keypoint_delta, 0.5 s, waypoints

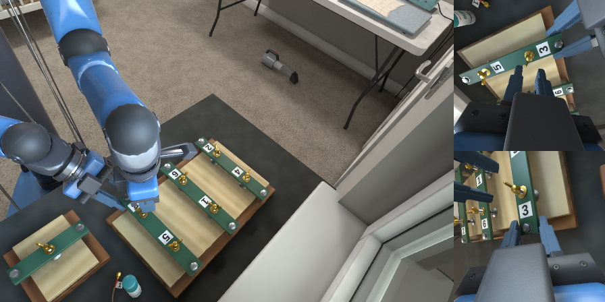R -148 609 293, 72 69 -10, -58 50 -65, 33. L -90 548 261, 1 100 -1, -26 1 97, 24. Base. Camera 1521, 11 80 59, 99 -14 0

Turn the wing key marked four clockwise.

R500500500495506494506496506 L556493533482503458545498524 B500500500
